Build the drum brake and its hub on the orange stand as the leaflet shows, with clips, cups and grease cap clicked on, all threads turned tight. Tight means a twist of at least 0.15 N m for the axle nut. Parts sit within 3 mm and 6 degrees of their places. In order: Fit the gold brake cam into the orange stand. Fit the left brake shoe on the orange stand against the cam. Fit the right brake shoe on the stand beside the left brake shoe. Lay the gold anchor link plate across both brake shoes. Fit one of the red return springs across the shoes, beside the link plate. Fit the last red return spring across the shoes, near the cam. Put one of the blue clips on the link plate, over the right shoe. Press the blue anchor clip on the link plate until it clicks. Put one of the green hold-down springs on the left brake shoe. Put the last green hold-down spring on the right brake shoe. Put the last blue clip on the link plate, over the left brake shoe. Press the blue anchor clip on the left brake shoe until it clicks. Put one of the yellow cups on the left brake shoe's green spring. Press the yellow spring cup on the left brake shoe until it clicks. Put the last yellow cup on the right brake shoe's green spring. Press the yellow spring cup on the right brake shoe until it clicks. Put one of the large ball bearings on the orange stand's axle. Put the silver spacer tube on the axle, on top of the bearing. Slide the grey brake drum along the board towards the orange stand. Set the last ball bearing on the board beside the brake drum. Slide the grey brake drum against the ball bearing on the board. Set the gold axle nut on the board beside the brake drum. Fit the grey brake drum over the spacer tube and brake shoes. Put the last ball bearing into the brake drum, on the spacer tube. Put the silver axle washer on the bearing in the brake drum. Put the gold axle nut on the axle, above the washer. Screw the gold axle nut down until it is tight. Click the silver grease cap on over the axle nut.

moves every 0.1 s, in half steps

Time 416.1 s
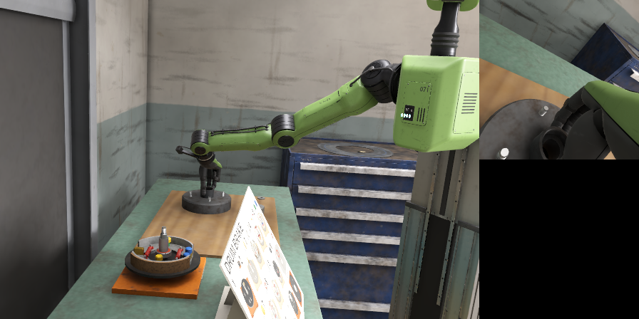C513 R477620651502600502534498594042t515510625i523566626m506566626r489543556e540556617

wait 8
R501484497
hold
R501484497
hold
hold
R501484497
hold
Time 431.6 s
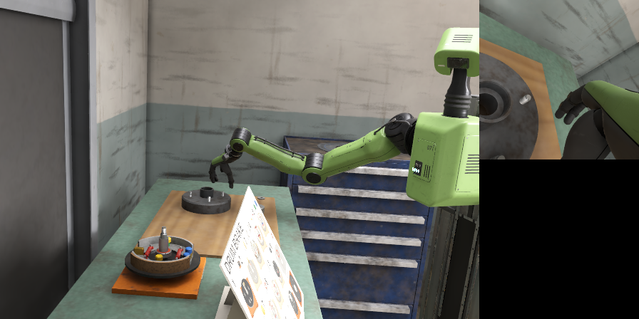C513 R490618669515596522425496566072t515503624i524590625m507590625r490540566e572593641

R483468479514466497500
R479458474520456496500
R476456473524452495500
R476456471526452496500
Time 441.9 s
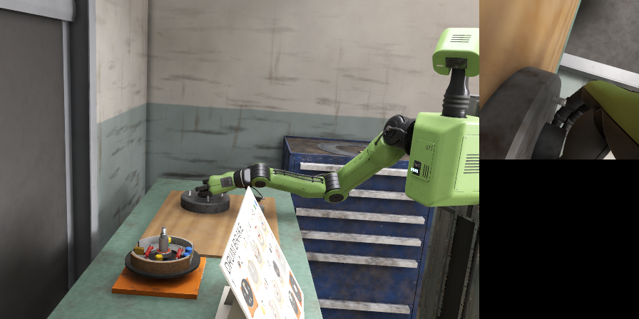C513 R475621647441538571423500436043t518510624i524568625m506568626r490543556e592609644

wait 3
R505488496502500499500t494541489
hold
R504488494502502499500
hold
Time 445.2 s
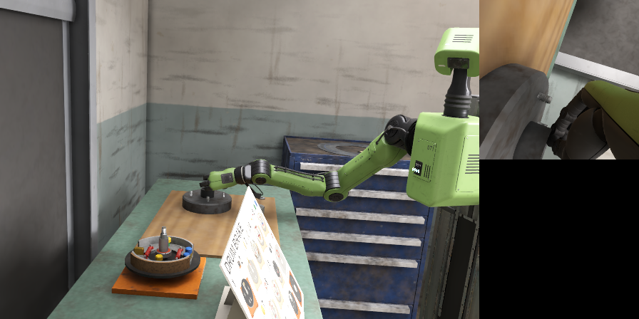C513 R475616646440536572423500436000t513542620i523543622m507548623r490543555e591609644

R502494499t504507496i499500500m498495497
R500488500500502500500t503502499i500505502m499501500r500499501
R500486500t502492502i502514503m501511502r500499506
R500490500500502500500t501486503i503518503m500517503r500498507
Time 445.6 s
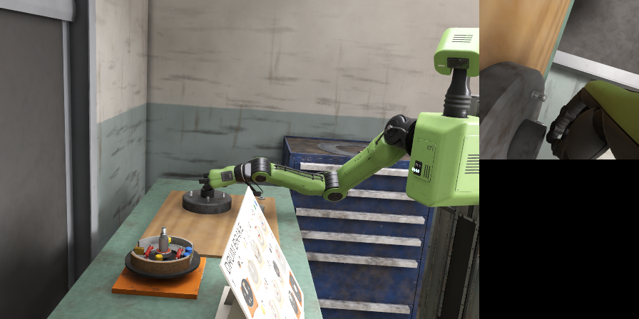C513 R475614646441536572423500437000t515541620i524550624m505551624r490543556e591608644

Rt500487503i502516501m501515502r500496508
Rt500492502i500509500r500498507
Rt500498501i499503500
Rt500500501m501500500
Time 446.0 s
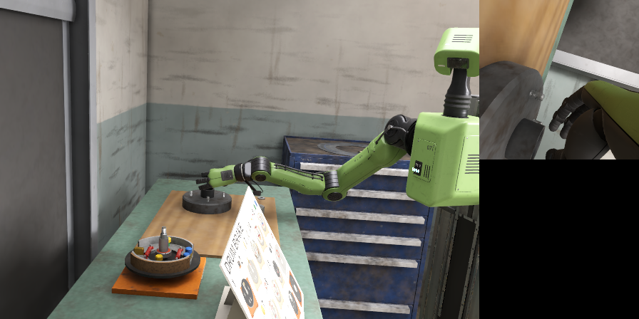C513 R475614646441536572422500437023t515528623i525566626m505566626r490540566e591608644

Rt500496502i499506502m500496497
Rt500484503i498519503m499484485
Rt500471501i496530500m499478466
Rt501468498i493531496m501483461
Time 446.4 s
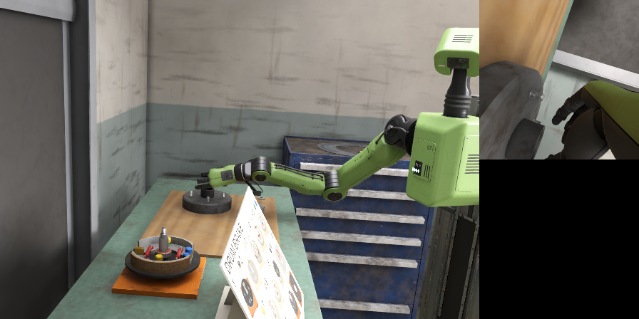C513 R475614646441536572422500437040t515512627i523585629m505548608r490540566e591608644

Rt500476496i494521495m501494470
Rt500487497i494510497
Rm500500495
Rm500501496
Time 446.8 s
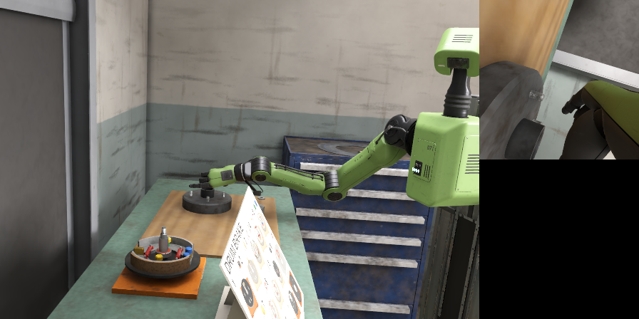C513 R475614646441536572422500437071t515488623i515605624m506542578r490540566e591608644

hold
hold
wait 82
R500506504499502498500t500513502i500487502
R498514512t500517502i500483502
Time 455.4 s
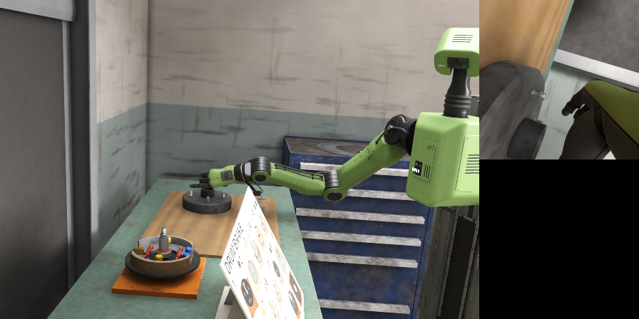C513 R475615647442537573422501438061t515495624i515598625m506543575r490540566e590608644

R498516512t500509502i500492502
R499516509498500501500t501516501i501486501m500500497r500500498
R500514504t500502499i500498499m500500499r500500499
R501514502499500498500t500498499i500502499r500500501
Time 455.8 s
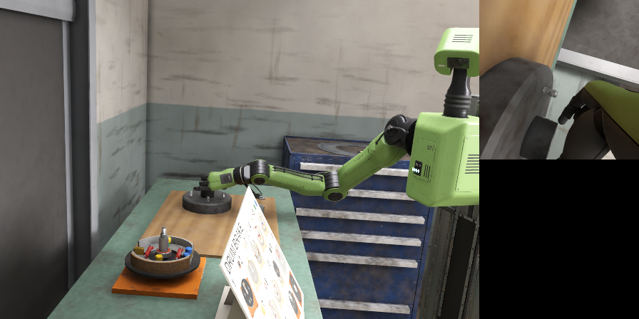C513 R474618649442537572422500438043t515507625i515587626m506543573r490540565e591608644

R500512500t500497499i500502499m500500501r500500501
R500510500500498500500t501514499i501484499m500500499r500500499
Rt500502500i500499500m500500501r501500500
R502502499r500500501
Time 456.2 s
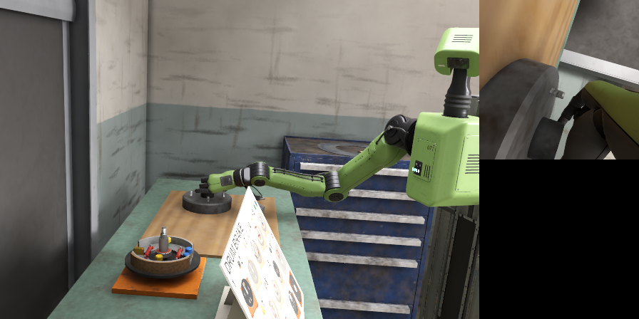C513 R475620649442538572422500437040t515508625i515583626m506543574r490540566e592609644

Rt500495500r500500501
hold
Rt500503500i500497500
Rt500505500i500496500
Ri500496500
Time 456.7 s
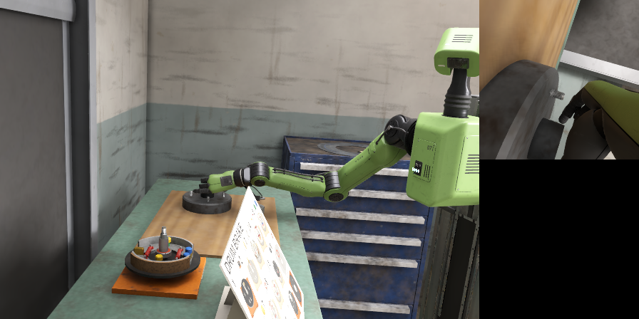C513 R475620649442538572422500437042t515508625i515586626m506543575r490540566e592609644

Rt500499500i500496500
Ri500496500
Ri500496500
Ri500496500
Ri500495500
Ri500495500
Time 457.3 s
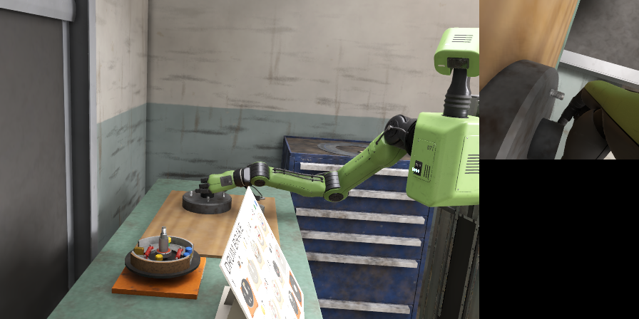C513 R475620649442538572422500437039t515507625i515578626m506543575r490540566e592609644

Ri500494500
Ri500494500
Ri500494500
Ri500494500
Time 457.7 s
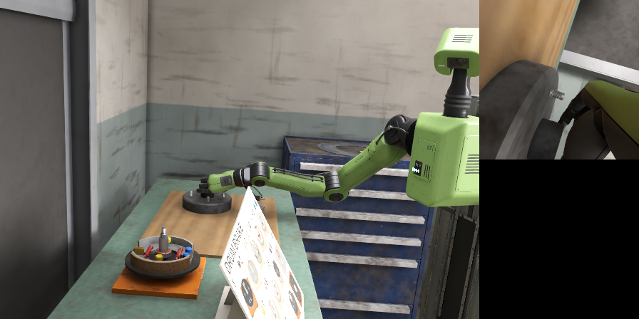C513 R474620649442538572422500437036t515507625i515572626m506543574r490540566e592609644

Ri500494500
Ri500494500
Ri500493500
Rt501514499i502486496m500500498r500500499
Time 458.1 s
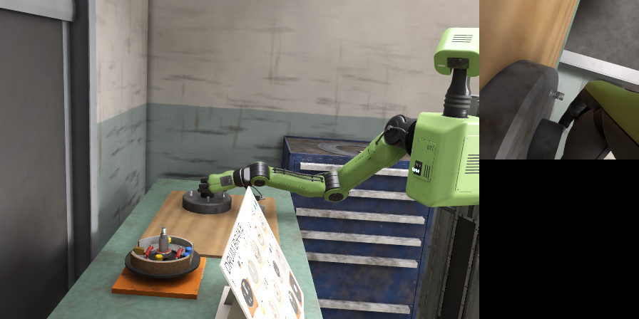C513 R474620649442538572422500437033t515507625i515565626m506543574r490540566e592609644

Rt501530496i504474489m500500497r500500497
Rt503541491i507464481m500500497
Rt503539491i507465482m500500497r500500497
Rt504540490i508462481m500500497r500500497
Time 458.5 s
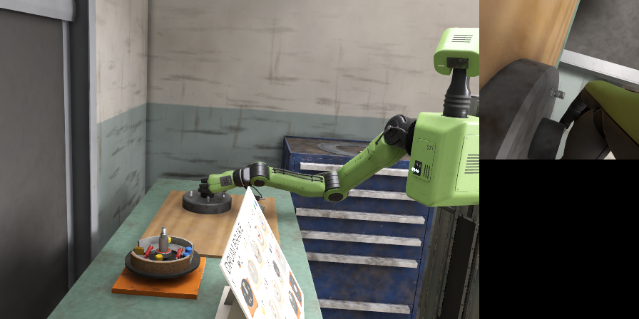C513 R474620649442538572422500437028t515511624i515564625m506544571r490540563e591609644

Rm500500497r500500497
Ri507463481m500500497r500500497
hold
Rm500500497r500501497
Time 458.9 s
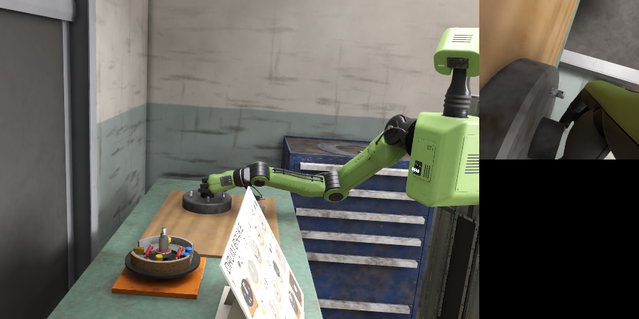C513 R474620649441537572422500437028t515511624i516565626m506544567r490540559e592609644

hold
Rt503539490i507462481m500500497r500501498
hold
Rm500501498r500501499
hold
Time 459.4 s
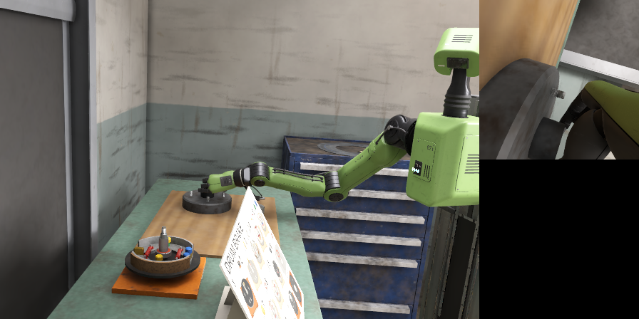C513 R474620649441538572422500437028t515512624i515565626m506544564r490542557e592609644

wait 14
R501500497
R502502495498498501500
R504504494497498503500
R504506494
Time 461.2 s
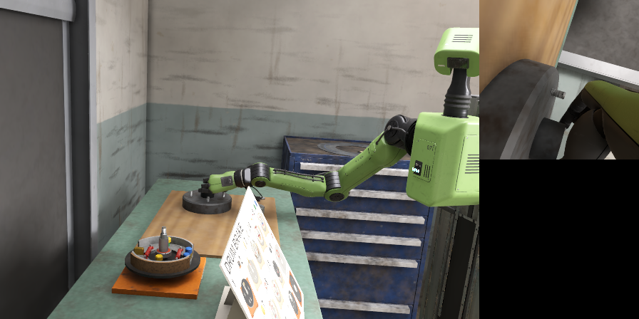C513 R475620649440537571423498436028t513512624i515565626m506545563r490542556e592609645

R505508491498498501500
R509508490498496501500
R509510490
R509510490500498500500t507537490i508461480r500501499
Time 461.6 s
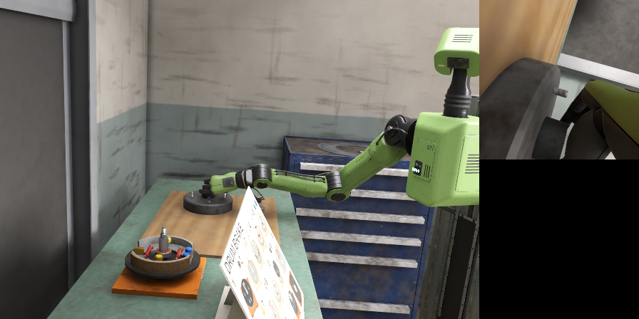C513 R475621648438537569425497434026t511514624i515565626m506545563r490542556e594609646

hold
R504506494499500498500
hold
hold
R499502496501502497500t507527495i506469487
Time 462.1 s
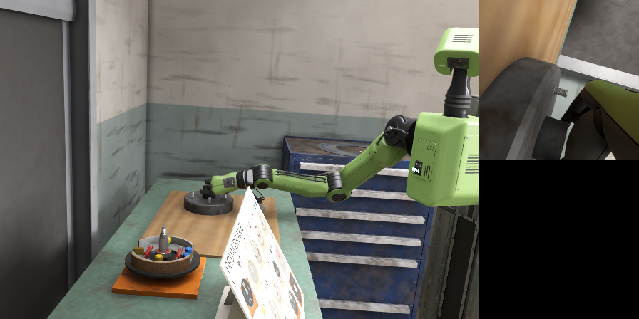C513 R476621647438537569425496434025t512514624i515565626m506545563r490543555e594609646

R497498497502504495500t502509499i502489497
R497498497t499500500i500501500
Rt499499500i500503500
Rt500499500i500504500
